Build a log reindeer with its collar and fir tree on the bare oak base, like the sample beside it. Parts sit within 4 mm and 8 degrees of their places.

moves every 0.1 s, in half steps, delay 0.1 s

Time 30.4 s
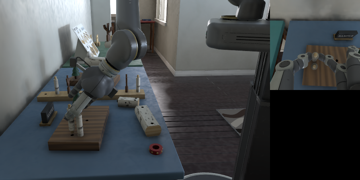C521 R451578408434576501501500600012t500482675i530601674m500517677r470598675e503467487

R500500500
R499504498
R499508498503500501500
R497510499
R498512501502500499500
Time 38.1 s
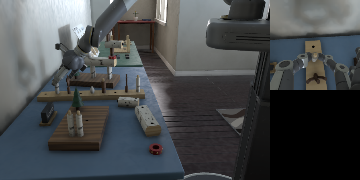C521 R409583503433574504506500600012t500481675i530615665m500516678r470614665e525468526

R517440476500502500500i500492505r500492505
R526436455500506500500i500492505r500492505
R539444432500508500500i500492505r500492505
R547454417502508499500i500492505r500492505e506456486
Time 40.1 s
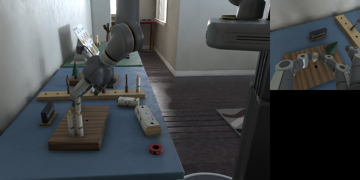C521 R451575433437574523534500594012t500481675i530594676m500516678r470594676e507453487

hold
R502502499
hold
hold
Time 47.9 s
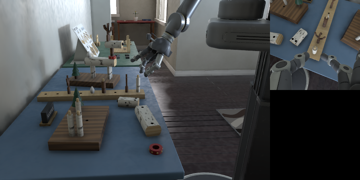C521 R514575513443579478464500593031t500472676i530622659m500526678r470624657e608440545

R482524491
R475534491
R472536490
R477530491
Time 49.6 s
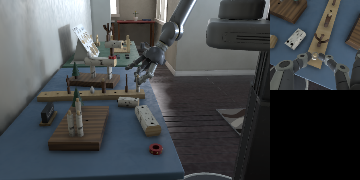C521 R507585510443579478464500593016t500479676i530621661m500518679r470624657e596448550

Rt500525488i500495504m500462479r500493506
R500496500i500493506m500464480r500492506
R498484501t500525489i500492506m500463480r500492506
R497468499t500524489i500493505r500492506
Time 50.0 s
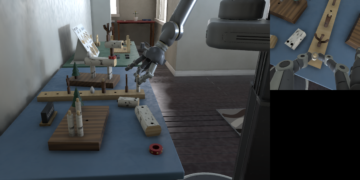C521 R507584510443579478464500593012t500481675i530616664m500516678r470617663e596448550

R493450490502502495500r500492505
R483440480503502492500i500499501r500492505
R471452466505502488500r500493505
R464466458505502484500i500501499r500492505
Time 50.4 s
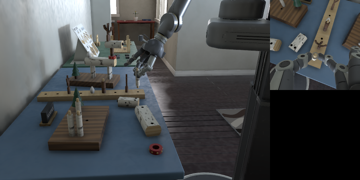C521 R505574508446582480465500594012t500481675i530607671m500516678r470607670e592435543

R461474455505502484500r500495503
R463482456506502486500r500501499
R468488460506502486500i500497502r500501499
R470492464506502486500
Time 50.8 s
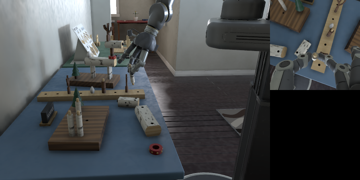C521 R497569498455588484467500594012t500481675i530607670m500516678r470601674e569420527

R470492464506502486500i500496502r500497501
R471494461504502487500i500499501r500497501
R471496461503502489500i500499500r500496502
R472500460503504489500i500499500r500496502
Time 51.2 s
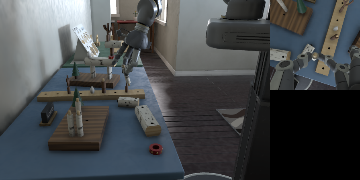C521 R491567490465593488468500595012t500481675i530604673m500516678r470600674e553412509

R472500460503504489500i500502498r500496502
R471500454504504491500
R465506437502510499500
R459512418499518507500
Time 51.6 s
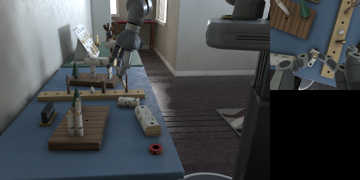C521 R484567481471595491472500596012t500481675i530600675m500516678r470596676e542410492

R455512410498522514500
R455508409499524519500
R455504409498524522500
R453502410499524523500
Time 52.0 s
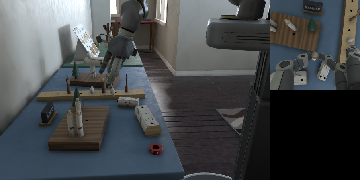C521 R474570462462592495488500599012t500481675i530601674m500516678r470596676e532413479

R450504409499524523500
R451508411500524522500
R458518420502522521500e453548436
R466526434502518517500
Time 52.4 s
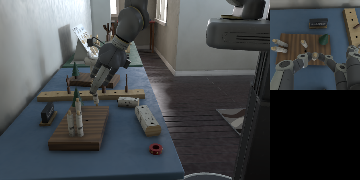C521 R463571442447585504507500600012t500481675i530601674m500516678r470596676e523419466

R481532463501510511500
R494532488500504504500
R500520500
hold
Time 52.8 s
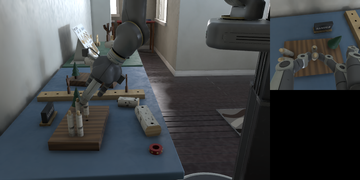C521 R458577433441580510516500599012t500481675i530601674m500516678r470596676e515429457

hold
hold
R500502500501500502500
R500508500504500503500
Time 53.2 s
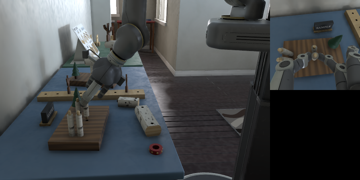C521 R458578433441580510516500599012t500481675i530601674m500516678r470596676e515430458

R500512500
R498510501
R501510502
R503512501
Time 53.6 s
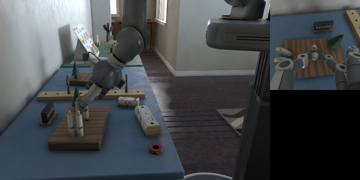C521 R458580433440579511516498599012t500481675i530601674m500516678r470596676e513432457

R500512500
R500510500
R500510500
hold
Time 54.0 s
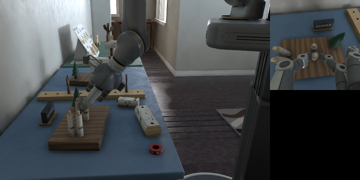C521 R458582433440579511516498599012t500481675i530601674m500516678r470596676e512435457

R500502500
hold
hold
Rt500515494i500504498m500476490r500499500
Rt500503499i500501500m500496499r500499500
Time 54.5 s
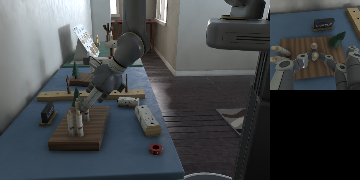C521 R458583433440579511516498599012t500481675i530601674m500516678r470596676e511435457

Rt500499500m500501500r500501500
Rt500497500m500502500r500501500
Rt500496500m500503500
Rt500494500i500505497m500507500r500505497
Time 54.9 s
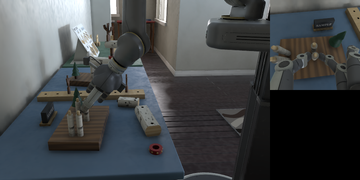C521 R458583433440579511516498599017t500478676i530600675m500519678r470596676e511435457

Rt500493500i500509495m500508499r500516491
Rt500496500i500514491m500505499r500520487
Ri500517488m500502500r500516490
Ri500512491r500514489
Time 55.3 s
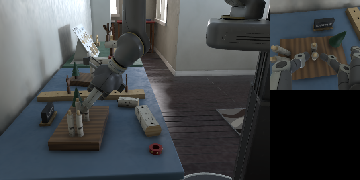C521 R458583433440579511516498599030t500472676i530610669m500526678r470612667e511435457

R504494498i500508493r500510492
R514480497i500507494r500507494
R528470497500502500500i500506495r500504497
R543468496500510500500
